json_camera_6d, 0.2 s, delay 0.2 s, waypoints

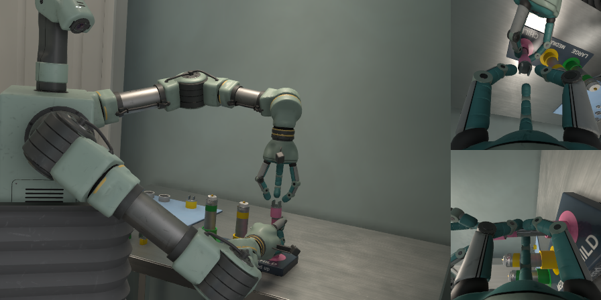R 139 217 1399, 45 -10 89, -52 78 35, 16, tips 0 -13 143, 7 -2 139, -24 13 148. L 137 119 1397, -8 98 16, -92 -2 -38, 36, tips 0 26 146, 22 -13 146, -23 -13 147. Base. Camera 520, 8 -98 -16
{"right": {"position": [0.139, 0.217, 1.399], "rotation": [0.726, 0.618, -0.302, -0.517, 0.780, 0.352], "gripper": 0.016, "thumb": [0.000, -0.013, 0.143], "index": [0.007, -0.002, 0.139], "middle": [-0.024, 0.013, 0.148]}, "left": {"position": [0.137, 0.119, 1.397], "rotation": [0.374, 0.177, -0.910, -0.924, -0.015, -0.383], "gripper": 0.036, "thumb": [0.000, 0.026, 0.146], "index": [0.022, -0.013, 0.146], "middle": [-0.023, -0.013, 0.147]}, "base": [0.000, 0.000, 0.000]}

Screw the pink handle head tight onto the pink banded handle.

{"right": {"position": [0.134, 0.217, 1.390], "rotation": [0.727, 0.618, -0.299, -0.515, 0.779, 0.358], "gripper": 0.046, "thumb": [0.000, -0.031, 0.146], "index": [0.025, 0.013, 0.146], "middle": [-0.031, 0.018, 0.147]}, "left": {"position": [0.094, 0.084, 1.482], "rotation": [0.658, 0.173, -0.733, -0.749, 0.045, -0.662], "gripper": 0.048, "thumb": [0.000, 0.033, 0.146], "index": [0.028, -0.016, 0.146], "middle": [-0.028, -0.017, 0.147]}, "base": [0.000, 0.000, 0.000]}
